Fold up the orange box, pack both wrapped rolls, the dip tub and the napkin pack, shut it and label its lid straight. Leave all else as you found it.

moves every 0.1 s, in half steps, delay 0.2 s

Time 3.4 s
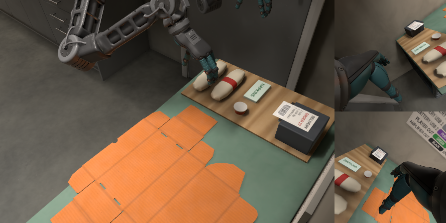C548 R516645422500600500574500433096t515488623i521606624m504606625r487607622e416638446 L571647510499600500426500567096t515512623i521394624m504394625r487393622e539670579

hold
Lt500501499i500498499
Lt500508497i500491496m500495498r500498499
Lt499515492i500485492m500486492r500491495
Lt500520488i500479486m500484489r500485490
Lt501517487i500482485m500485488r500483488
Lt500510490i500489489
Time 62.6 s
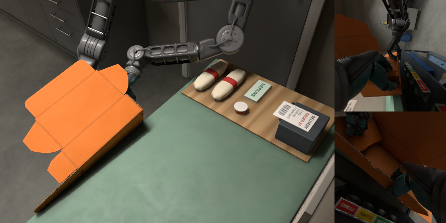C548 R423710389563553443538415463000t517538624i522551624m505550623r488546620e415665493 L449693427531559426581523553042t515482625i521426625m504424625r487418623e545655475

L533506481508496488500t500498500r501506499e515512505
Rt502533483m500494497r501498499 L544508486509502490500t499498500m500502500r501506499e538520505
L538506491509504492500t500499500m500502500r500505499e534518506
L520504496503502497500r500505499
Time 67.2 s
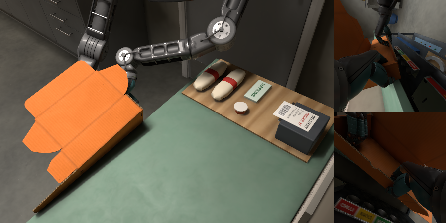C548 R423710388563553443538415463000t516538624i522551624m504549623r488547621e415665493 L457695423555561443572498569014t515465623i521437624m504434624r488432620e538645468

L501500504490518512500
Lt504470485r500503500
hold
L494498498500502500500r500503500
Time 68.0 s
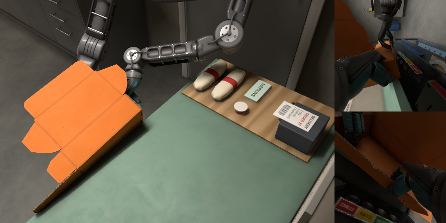C548 R423710388563553443538415463000t516538624i522551624m504549623r488547621e415665493 L458695423546560435579506561009t515461623i521439623m504436624r488434621e545648467

hold
R505496504506498506500 L497496497504502507500e510510503
R505492506511498512500 L497492497509502513500i499509497e519518506
R504486507518498518500 L499490496515500519500e529522509
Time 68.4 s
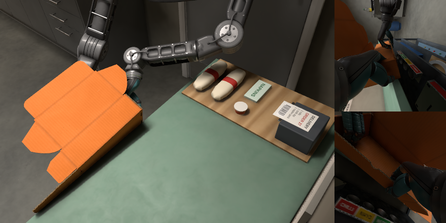C548 R423710388562554443538416462000t516538624i522551624m504549623r488547621e414665494 L458695423546561435579506561009t515461623i521439623m504437623r488435620e546648467

R504482507522498524500 L500486494520500525500e534518504
R504480507523498526500 L502486492521502527500
R506480506524498524500 L503484490521502527500
R509478505524498524500e452474527 L504484489521500527500r500503500e537498488
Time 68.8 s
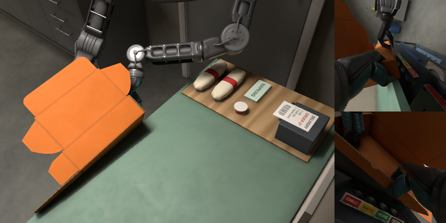C548 R421708390553569452550428452000t516538624i522551624m504549623r488547621e408665502 L458693423536575444578509562008t515461623i521440623m504437623r488435620e553652468

R511478505523498526500e448468520 L503484490521500527500m500501500e536494486
R511478504523498526500 L504484489520500529500e539490483
R513480504524498524500 L504486487522500530500r500503499e541484477
R516480503524498524500 L507486485522500530500e542482477
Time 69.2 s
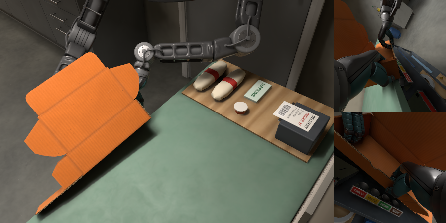C548 R419703390538585464562448441000t516538624i521551624m504549623r488547621e398658506 L459692423521588458576513564008t515461623i521440623m504437623r487436621e561652465

R516480503526498525500 L507486485520500529500t505471485i500507498e541492488
R516482501526498525500 L506486487520500529500
R518484501525498527500 L506488487520500529500
R519484500525498527500 L507488483520500529500
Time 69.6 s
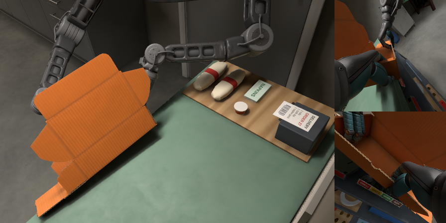C548 R419699390521596480570471434000t516538624i521551624m504549623r488547621e389649502 L461690421503596474572516567008t515462623i521441623m504437623r487436621e570650463

R521484498526500525500 L510490480520500529500
R525486495524500524500 L513490479520500529500
R525488493524498524500t504533484 L513492479520500529500t505470484i500506498m500502498r501503499
R525490493525498527500 L513494479520500529500
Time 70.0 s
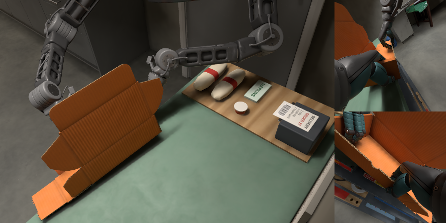C548 R420695389502600497573496431000t515538624i521551624m504549623r488547621e387643493 L463689419484598490569518570008t515462623i521441623m504438623r487436621e578651464

R528492492524502524500 L518494476520500529500m500502499
R538496493518512516500 L535494462513508521500r500503499e536488499
R549502492510522507500 L554494446505520512500e543470484
R557504492505526504500 L566492435500526506500i499505498
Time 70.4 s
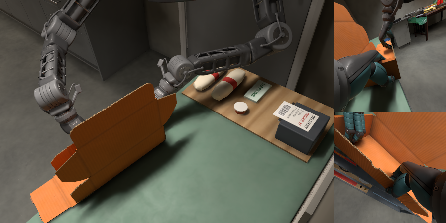C548 R424691387485598512570519431000t516538624i521551624m504549623r488547621e391642482 L467689416467594507567518572007t515462623i521441623m504438623r488436620e586650465

R559504491502528501500 L570492427499526504500
R559504491502530499500 L568490427499526504500
R559506491502530499500 L566492428498526506500
R555506492502528501500 L558492434498524506500
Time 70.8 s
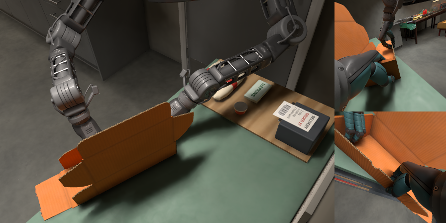C548 R434691384486598517555522419000t516538624i521551624m504549623r488546621e396645478 L482690403468594516580518557007t515462623i520441623m504438623r488436620e592641459

R550506492502524501500 L548492439498520506500t505471485
R539506495502518501500 L533490454498516506500
R528506498502512501500 L522492469498510506500
R516506501 L510492482m500502499
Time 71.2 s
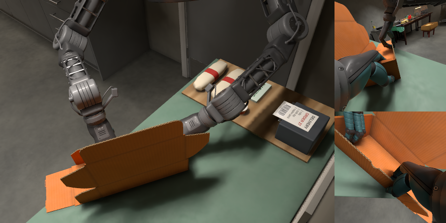C548 R445691382490597520538522410000t516538624i521551624m504549623r488546621e402647475 L495689391471593522590518540007t515462623i520441623m504438623r488436620e588639456

hold
R505506506 L495492496
hold
R505508506 L493492496499496504500i500504499
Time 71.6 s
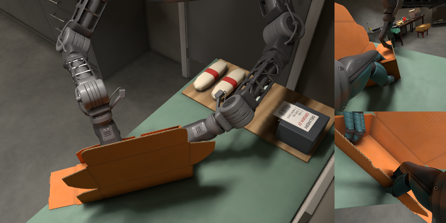C548 R447691381491597520534522409000t516538624i521551624m504549623r488546621e403648474 L497689388472593523592518536007t515462623i520441623m504439623r488437620e586638455

R505512506 L491494495502500494500
R505516506 L489496495507504483500
R503516505502500499500 L487496496509506478500t506468484i500509498m500506498
L485496500509506478500m500505499
L487496502506504487500
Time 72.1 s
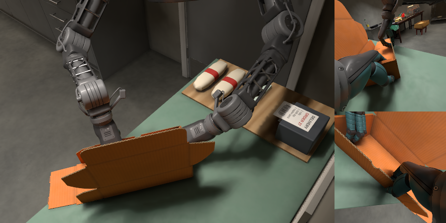C548 R447691381491598520534522409000t516538624i521551624m504549623r488546620e403648475 L498690387482595527594508534005t514460622i520441623m504438622r488437620e581633452

L489494501501502496500
hold
Lm500505498
Lt504476489i500506498m500504499
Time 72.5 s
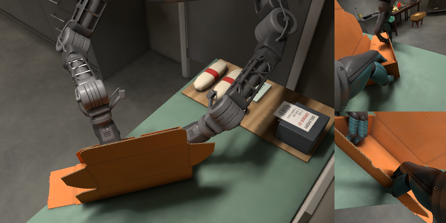C548 R447691381491598520534522409000t516538624i521551624m504549623r488546620e403648475 L498690387492595530595499531005t515460623i521442624m504439623r488437620e577631450

Lt501491497i500502499m500501499r500501500
R506518508 Lt500501500i500499500m500499500r500499500
Lt500502499i500496500m500496500r500496500
L496494501t501503499i500494500m500494500r500494500
L504486495486500498500t502515499i500486501m500486501r500488501
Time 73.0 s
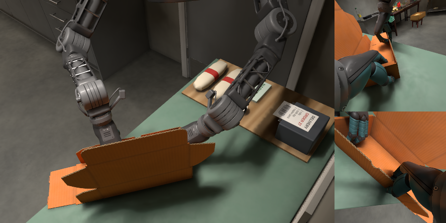C548 R447691381491598520534522409000t516538624i521551624m504549623r488546620e403648475 L497689387491595529595499531011t513466624i521441624m504438623r488436620e577631450

L507478490471500498500t502517500m500490502r500491501
L512476489466502496500i500492501m500494502r500495501
R504516507t503533483m500496498r500499499 L512476489466502496500t500504501i500497501
L512476489470502497500e541486502
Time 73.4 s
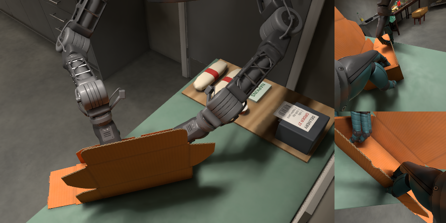C548 R447691381491598520534522409000t517538624i521551624m504549623r488546620e403648475 L497686384493599513595503531040t515482624i521428625m504426625r488425621e584631451

L511476493473502498500i500499500
L507474496484500499500
L502468499494500500500t500499500
L500454500
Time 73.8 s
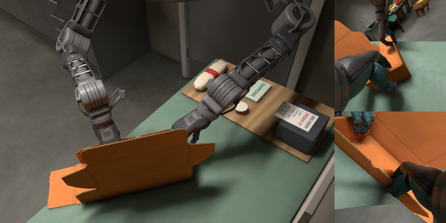C548 R447691381491598520534522409000t517538624i521551624m504549623r488546620e403648475 L499680381495600494595507529040t515481624i521426625m504426625r488425621e591628451

L502444501
L510458503
L515482505
L525500508
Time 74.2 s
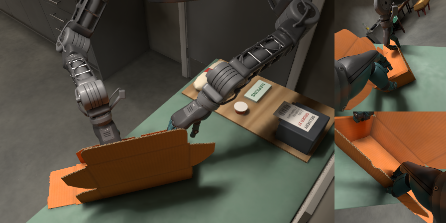C548 R447691381491598520534522409000t517538624i521551624m504549623r488546620e403648475 L499670381494600493595508529040t515481624i521426625m504426625r488425621e593624450

Rr499500500 L529506509
L523516507
L509524505
L504530501
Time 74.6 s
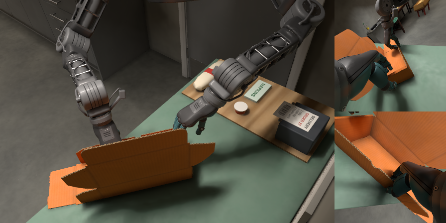C548 R447691381491598520534522409000t517538624i521551624m504549623r487546620e403648475 L504671382494600493595507529040t515481624i521426625m504426625r488426621e597625452

L504530501
L505536504501500498500m500498501
L507542504m500497503
L511542505m500495505
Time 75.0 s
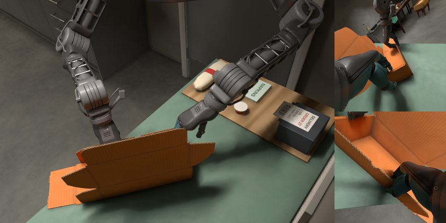C548 R447691381491598520534522409000t517538624i522551624m504549623r487546620e403648475 L503674382493599492595509528038t515481624i521426625m504429621r488426621e596627452

hold
L514538509m499492507
Lm499491508
hold
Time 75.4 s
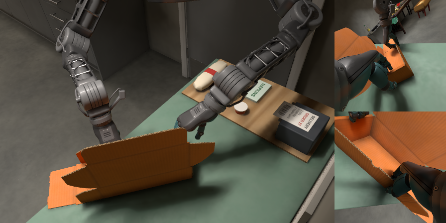C548 R447691381491598520534522409000t517538624i522551624m504549623r487546620e403648475 L502675381492599491595511528037t515481624i521426625m505431620r488426621e596628453

Lm498489509
Lm498488509
Lm498487509
R506518508t502533483r501500500 L515534507
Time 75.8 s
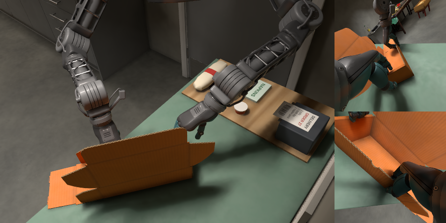C548 R447691381491598520534522409000t517538624i522551624m504549623r487546620e403648475 L502674382491599491595511528037t515481624i521426625m504431622r488426621e597628453

R506520508 L513510506m498486508e499488496
R506522508 L513488506m498486507
Rt503534483m501495498r501498499 L511478505503494497500m498487504
L511474505499488504500m500501498
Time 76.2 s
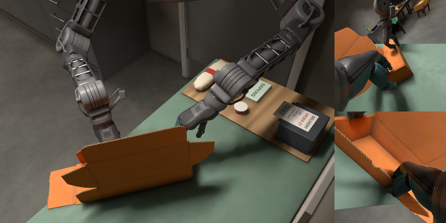C548 R447691381491598520534522409000t516538624i521551624m504549622r488547620e403648475 L504673382494600492596508528043t515481624i521426625m503420630r488426621e597626452

L520480508496480511500m501507496
L528486511495472515500m502508496
L531490514495468517500m501505498
L531490514494468519500
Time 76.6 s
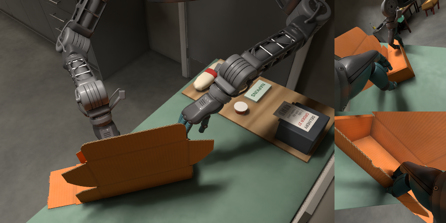C548 R447691381491598520534522409000t517538624i522550624m505549623r488546620e403648475 L507668383488599489589516542041t515481624i521426625m504424626r488426621e605626456

L529492513494468519500
L531492509492468519500
L534492500495468517500
L537496488497466516500
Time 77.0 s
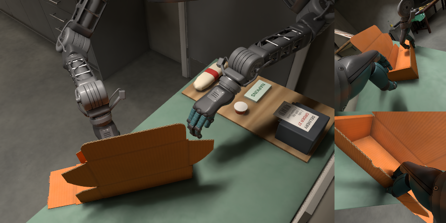C548 R447691381491598520534522409000t517538624i522550624m505549623r488546620e403648475 L513666385478595479573530561040t515481624i521426625m504426626r488426621e615630464

L539496476500464515500
L543498469500464513500
L544498465500466513500
L540500464500468513500
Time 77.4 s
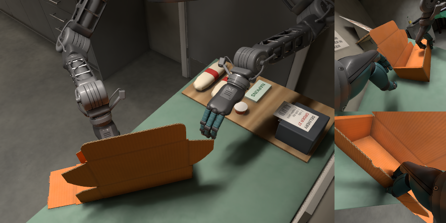C548 R447691381491598520534522409000t517538624i522550624m505549623r488546620e403648475 L521664379473592472551538577040t515481624i521426625m504426626r488426621e617636470

L533500462501474509500e491512501
L524500461502482507500
L512500460
L501502463500496500500
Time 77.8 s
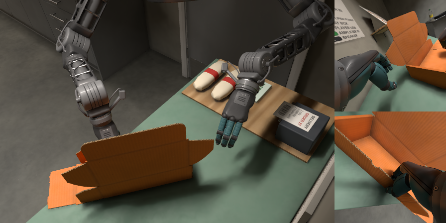C548 R447691380491598520534522409000t517538624i522550624m505549623r488546620e403648475 L527664370472590468532541586040t515481624i521426625m504426626r488426621e615639470

L484502470
L471502479
L466502489
L469500505499500502500
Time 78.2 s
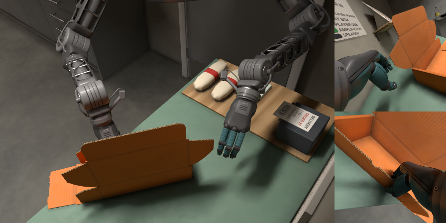C548 R447691381491598520534522409000t517538624i522550624m505549623r488546620e403648475 L523664363472590467530541586040t515481624i521426625m504426626r488426621e609639466

L477500528499498504500
L484502545501496504500
R505522510 L484504552500494506500
L481506549500494506500
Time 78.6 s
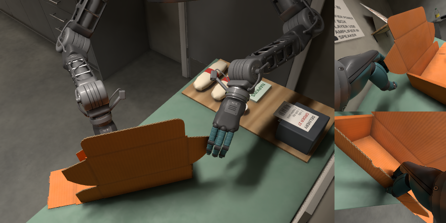C548 R447691380491598520534522409000t517538624i522550624m505549623r488546620e403648475 L517664367470590467528541587040t515481624i521426625m504426626r488426621e607643467

L477506541500494506500e493522517
L473506534501494504500e487518509
L466504527499494502500
L461500519500494500500i501502501
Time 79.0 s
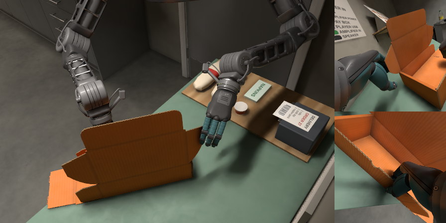C548 R447691380491598520534522409000t517538624i522550624m505549623r488546620e403648475 L513664375468588465521543588040t515481624i520425625m504426626r488426621e605648471

L461498511500494500500
L461498505498494499500
L462498501494490498500i501500500
L462498495490484497500
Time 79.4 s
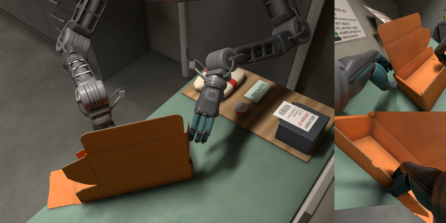C548 R447691380491598520534522409000t517538624i522550624m505549623r488546620e403648475 L505664378470588463516543589039t515481624i521427626m504426626r488426621e598652470

L458500487487478496500i501499499
L467498484486476498500i501498500
L503488490498486506500i501497500
L545478497512496514500i501496500e532490499
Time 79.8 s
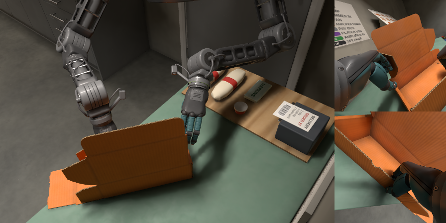C548 R447691380491598520534522409000t517538624i522551624m505549623r488546620e403648475 L497663374478584451503551586038t515480624i521429625m504426626r488426621e585655470

L571472499521504521500e562484502
L577470501525506527500e567482506
L575474502525506527500e565482507
L568478498523504526500i499501500
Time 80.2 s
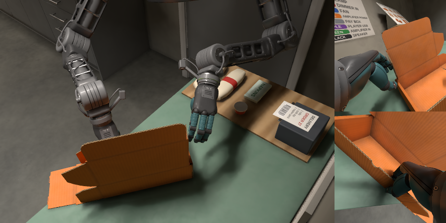C548 R447691380491598520534522409000t517538624i522551624m505549623r488546620e403648475 L509657374465586463497538592040t515480624i522425625m504426626r488426621e595653470

L547488483520500529500
L527500466519494533500
L515510459517492532500
L512514455517490532500
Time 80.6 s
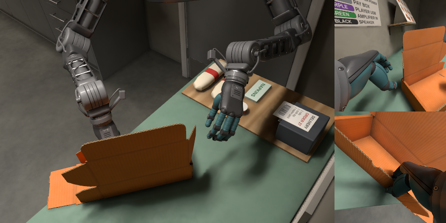C548 R447691380491598520534522409000t517538624i522550624m505549623r488546620e403648475 L518654370446581476490522597040t515480624i521426625m504426626r488426621e601651471

L512514455517490532500
L510512461514490529500
L507508477507494517500
hold
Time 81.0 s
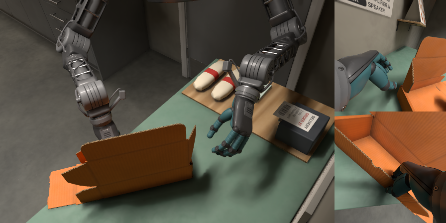C548 R447691380491598520534522409000t517538624i522550624m505549623r488546620e403648475 L519656361429568482480506598040t515480624i521426625m504426626r488426621e596651469

hold
hold
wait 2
L504504507
hold
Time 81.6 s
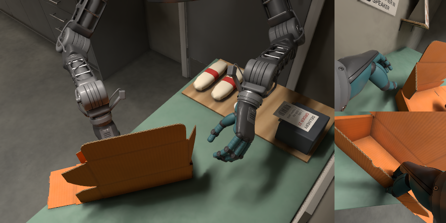C548 R447691380491598520534522409000t517538624i522550624m505549623r488546620e403648475 L519656360428567482480505598040t515480624i521426625m504426626r488426621e596651469

L505504506
hold
hold
L499502502501500502500
L481504500502500513500
